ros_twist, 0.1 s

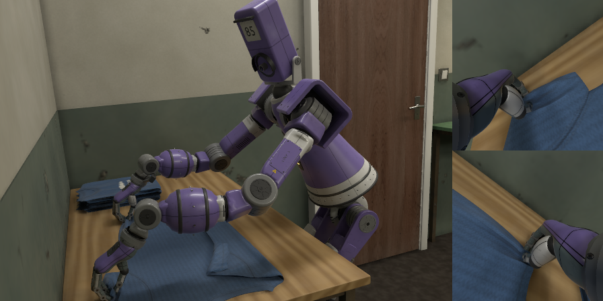R 675 -144 815, 0 0 -100, 99 17 0, 1, tips 16 43 122, 20 59 124, 4 59 124, -13 57 121. L 676 365 815, 0 0 -100, -99 -17 -1, 2, tips 16 -44 120, 20 -59 123, 4 -62 123, -13 -62 122. Base. Camera 520 1320 1361, -16 -96 -21, -98 18 -7

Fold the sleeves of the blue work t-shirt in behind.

right_twist: {linear: {x: -0.006, y: -0.001, z: 0.001}, angular: {x: 0.00, y: 0.00, z: 0.00}}
right_gripper: {position: 0.000}
right_thumb: {thumb_x: 0.000, thumb_y: 0.000, thumb_z: 0.000}
right_index: {index_x: 0.000, index_y: 0.000, index_z: 0.000}
right_middle: {middle_x: -0.001, middle_y: -0.010, middle_z: 0.000}
right_ring: {ring_x: 0.000, ring_y: 0.000, ring_z: 0.000}
left_twist: {linear: {x: -0.010, y: 0.000, z: 0.000}, angular: {x: 0.00, y: 0.00, z: 0.00}}
left_gripper: {position: 0.000}
left_thumb: {thumb_x: 0.000, thumb_y: 0.000, thumb_z: 0.000}
left_index: {index_x: 0.001, index_y: 0.010, index_z: 0.000}
left_middle: {middle_x: 0.000, middle_y: 0.000, middle_z: 0.000}
left_ring: {ring_x: 0.000, ring_y: 0.000, ring_z: 0.000}
cmd_vel: {linear: {x: 0.000, y: 0.000}, angular: {z: 0.00}}
